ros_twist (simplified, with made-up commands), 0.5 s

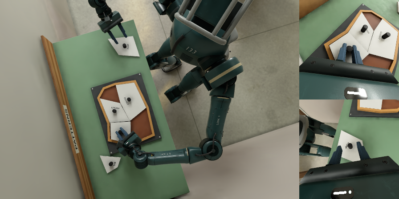R 331 -211 74, -8 73 -68, 99 12 1, 46. L 570 195 44, 16 -74 -65, -98 -22 0, 18. Base. Camera 438 234 1154, -7 -9 -99, -86 51 1

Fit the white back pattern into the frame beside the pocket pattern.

right_twist: {linear: {x: 0.000, y: 0.000, z: 0.000}, angular: {x: 0.00, y: 0.00, z: 0.00}}
right_gripper: {position: 0.046}
left_twist: {linear: {x: 0.010, y: -0.007, z: -0.019}, angular: {x: 0.00, y: 0.00, z: 0.00}}
left_gripper: {position: 0.000}
cmd_vel: {linear: {x: 0.000, y: 0.000}, angular: {z: 0.000}}
